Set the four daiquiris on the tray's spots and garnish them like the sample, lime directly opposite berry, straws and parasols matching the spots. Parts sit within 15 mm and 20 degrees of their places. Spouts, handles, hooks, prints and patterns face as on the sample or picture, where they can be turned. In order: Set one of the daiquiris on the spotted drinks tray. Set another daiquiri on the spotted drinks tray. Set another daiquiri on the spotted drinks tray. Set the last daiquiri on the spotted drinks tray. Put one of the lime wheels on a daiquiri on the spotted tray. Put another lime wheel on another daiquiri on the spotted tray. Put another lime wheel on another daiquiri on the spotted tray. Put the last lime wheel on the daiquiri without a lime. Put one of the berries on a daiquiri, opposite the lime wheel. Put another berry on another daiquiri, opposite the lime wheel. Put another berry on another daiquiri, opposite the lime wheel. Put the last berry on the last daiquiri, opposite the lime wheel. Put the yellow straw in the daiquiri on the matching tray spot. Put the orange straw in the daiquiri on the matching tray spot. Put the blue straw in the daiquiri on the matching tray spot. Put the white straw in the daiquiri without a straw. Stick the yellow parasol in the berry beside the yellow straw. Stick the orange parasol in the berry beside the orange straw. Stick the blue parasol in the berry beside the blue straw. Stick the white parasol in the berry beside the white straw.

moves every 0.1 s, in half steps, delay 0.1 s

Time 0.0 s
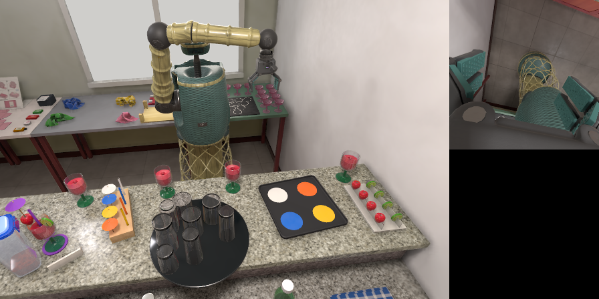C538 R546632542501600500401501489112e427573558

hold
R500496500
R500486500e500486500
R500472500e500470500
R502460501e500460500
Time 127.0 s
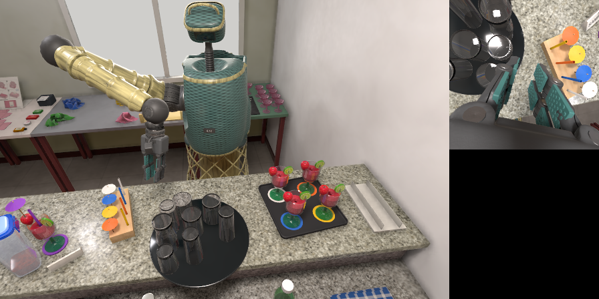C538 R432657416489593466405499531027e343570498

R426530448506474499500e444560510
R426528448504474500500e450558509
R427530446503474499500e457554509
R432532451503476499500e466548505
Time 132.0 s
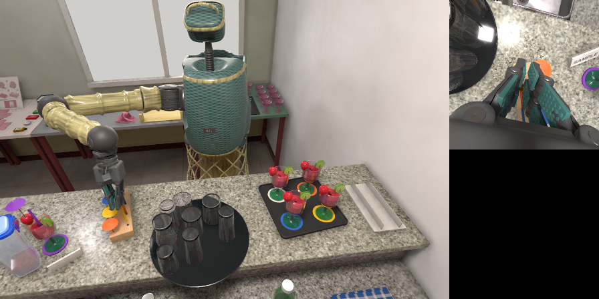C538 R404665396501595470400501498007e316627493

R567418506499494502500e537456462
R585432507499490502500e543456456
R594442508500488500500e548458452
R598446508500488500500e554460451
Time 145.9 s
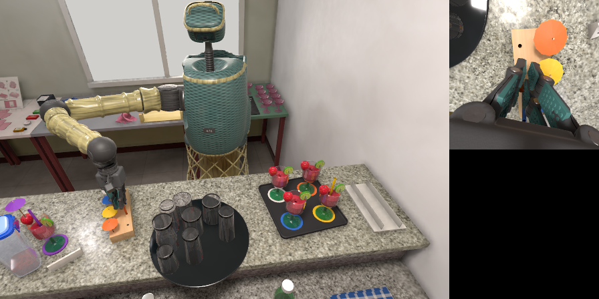C538 R398682409500600490400500498007e312635497

R500478500e500500500
R502458501e501494498
R505444503
R523432505
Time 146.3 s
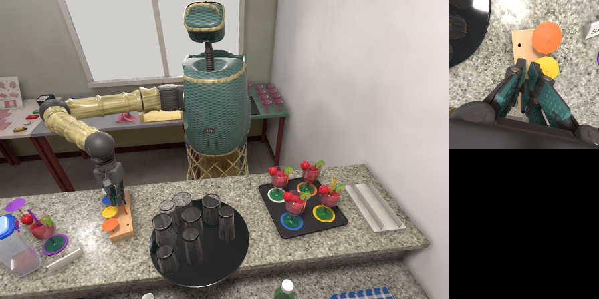C538 R398675409500599490400500498007e312634497

R550432510
R576438514e533468457
R595456518e539474449
R602470521e547470442
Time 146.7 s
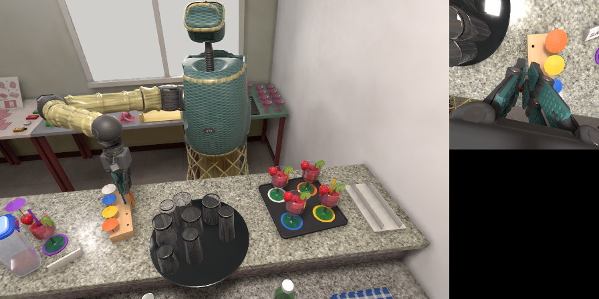C538 R410662411500599490400500498007e317627492

R604474522e549468443
R602478521e553470444
R604478522e556472443
R604478522e561470443
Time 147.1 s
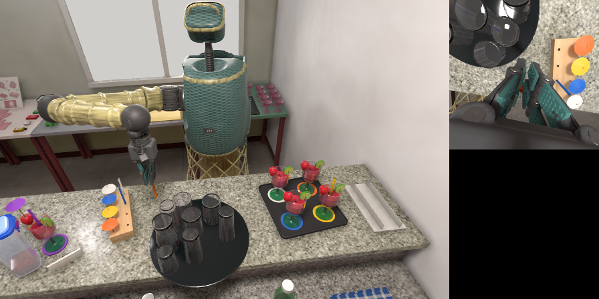C538 R433656416500600490400500498007e328620479

R604478522e567466445
R604478522e570466447
R604478522e574466449
R604478522e577468451
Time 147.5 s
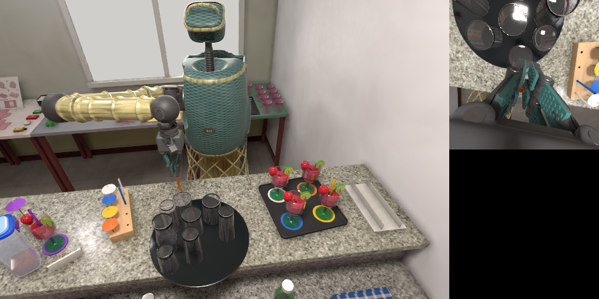C538 R456651420500600490400500498007e342613467

R602478521e579468455
R602476521e584466458
R604476522e588468460
R604478522e590470464
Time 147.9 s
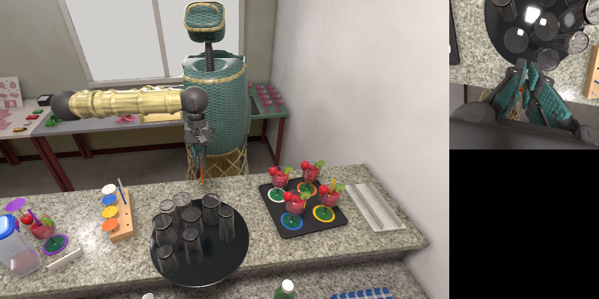C538 R479646425500600490400500498007e360605456

R604478522e593470468
R602480521e592470472
R602480521e595472476
R602480521e597474480
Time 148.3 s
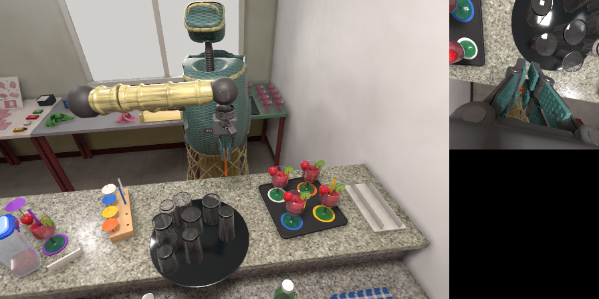C538 R502641429500600490400500498007e381598449

R604482522e597476484
R606484523e599478488
R604486522e600482491
R604486522e601482496
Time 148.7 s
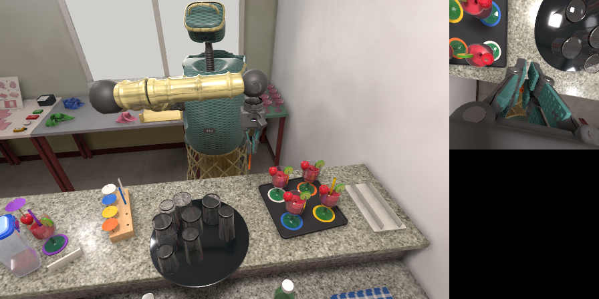C538 R525638434500600490400500498007e403592445

R604488522e602484499
R604490522e601488503
R604490522e604490507
R604492522e603492512
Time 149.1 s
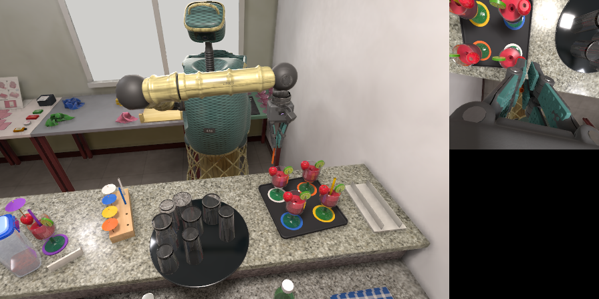C538 R548635438500600491400500498007e426589444

R604494522e601494515
R604498522e602498518
R604500522e601500522
R598506520e596506524
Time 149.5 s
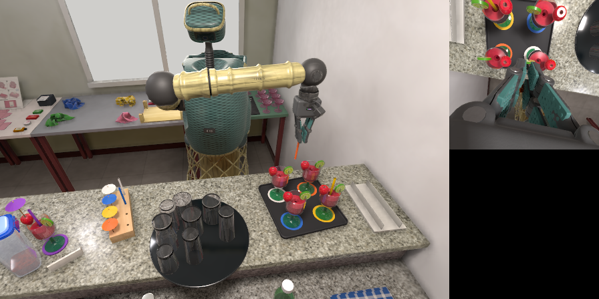C538 R572634443500600491400500498007e449588448

R587518518e585512522
R565528512e564516514
R536532506e533516504
R511524502e511510497
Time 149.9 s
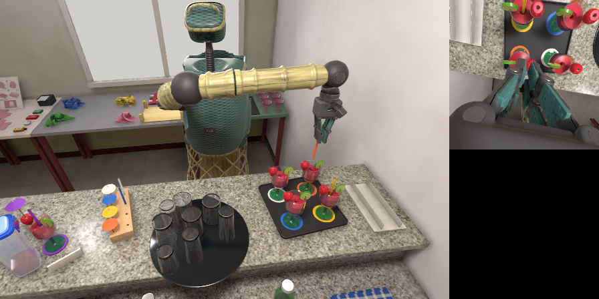C538 R589638446500600490400499498007e468590452

R498512499
R498502499
hold
hold
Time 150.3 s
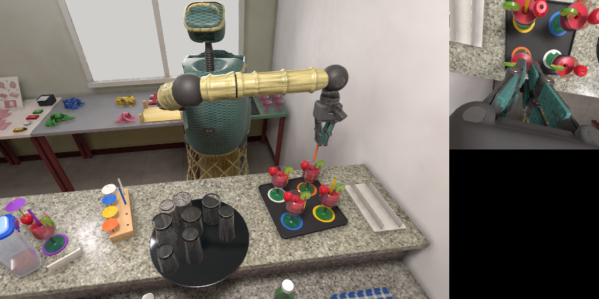C538 R590641446500600490400500498007e470591452

R498512499
R497526498
R497540498e500520488
R498552499e499526486
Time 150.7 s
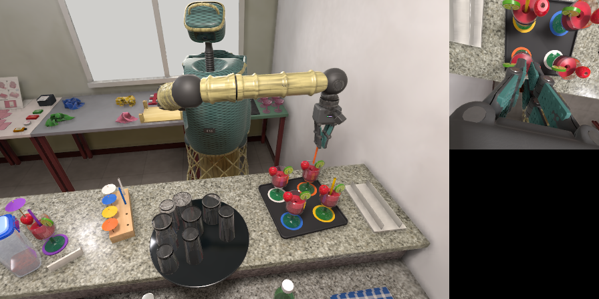C538 R589645446500599490400500498007e469592451

R500554500e500522488
R499548502e501518491
R499544502e501520491
R499544502e502518492
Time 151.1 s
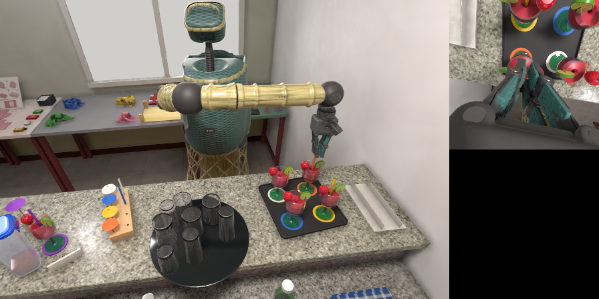C538 R589656446500600490400500498007e469597449

R502540501e502518492
R500534500e501514494
R500520500e502508497
Re501504498
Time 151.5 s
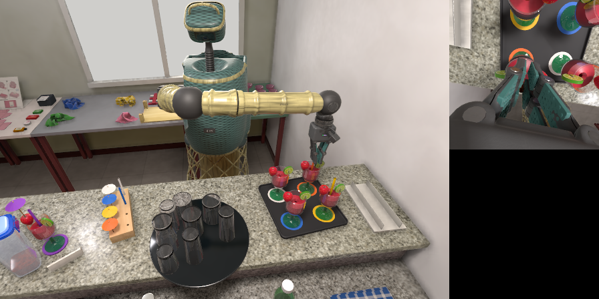C538 R589664446500600490400500498007e469601447

hold
hold
R500502500500500500520
hold
hold
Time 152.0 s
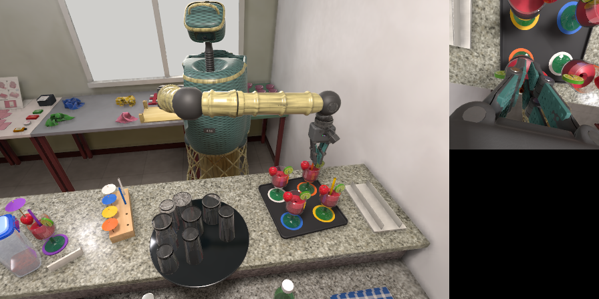C538 R589664446500600490400500498009e469601447

hold
R500488500
R500472500
R491458499e492482505
